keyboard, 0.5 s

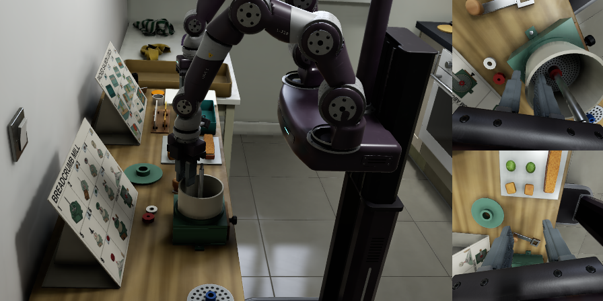R -63 619 1453, 0 100 -1, 95 0 33, 46. L -59 731 1152, 1 100 0, 76 0 -65, 23. Base. Camera 869, 3 48 87, 100 -7 0

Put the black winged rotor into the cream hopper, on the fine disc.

R> d11 f30 w97 e3 L> d1 r77 s2
